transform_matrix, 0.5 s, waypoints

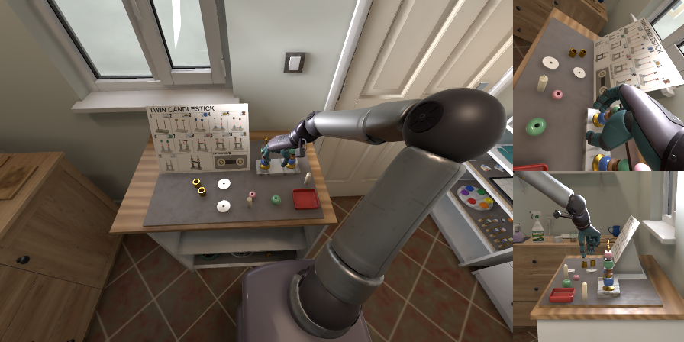R 520 36 164, 0 0 -100, 40 92 0, 44, tips 15 17 124, 24 77 126, 6 76 125, -10 40 63, -21 39 59. Base. Head -4 52. Camera 17 148 753, 62 -4 -78, -7 -100 0
matrix: -0.916 0.402 0.001 0.520 0.402 0.916 0.003 0.036 0.000 0.003 -1.000 0.164; gripper: 0.044; thumb: 0.015 0.017 0.124; index: 0.024 0.077 0.126; middle: 0.006 0.076 0.125; ring: -0.010 0.040 0.063; little: -0.021 0.039 0.059
base: 0.000 0.000 0.000
head: -0.071 0.901

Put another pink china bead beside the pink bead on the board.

matrix: -0.805 0.593 0.000 0.607 0.593 0.805 0.005 -0.056 0.003 0.004 -1.000 0.235; index: 0.024 0.076 0.126; middle: 0.007 0.076 0.126; ring: -0.010 0.040 0.066; little: -0.021 0.039 0.060
